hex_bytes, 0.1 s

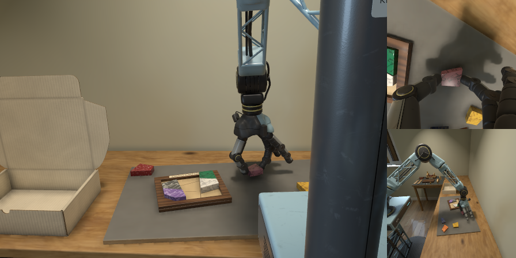R 166 490 1032, 3 100 1, 91 -4 41, 39, tips 0 -34 175, 30 113 166, 0 29 178, -30 113 166. Base. Camera 544, -2 33 94, 100 5 0

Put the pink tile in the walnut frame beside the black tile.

80B7E27AD80080579DD5E8008008008007E18118008008008007E1811800800800
